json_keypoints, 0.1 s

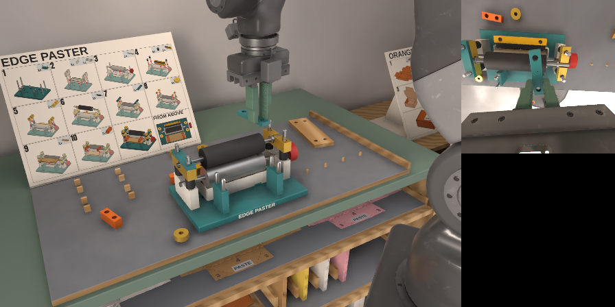R 444 -183 1002, 0 1 -100, -42 -91 -1, 17. Base. Camera 122 483 1319, 44 -76 -48, -87 -49 -4
{"arm": {"points": [444.0, -183.4, 1121.9, 452.0, -165.7, 1002.0, 436.5, -199.3, 1001.8]}, "base": [0.0, 0.0, 0.000]}

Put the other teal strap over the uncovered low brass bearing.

{"arm": {"points": [421.3, -220.4, 1111.2, 427.0, -212.0, 991.2, 416.6, -229.1, 991.2]}}
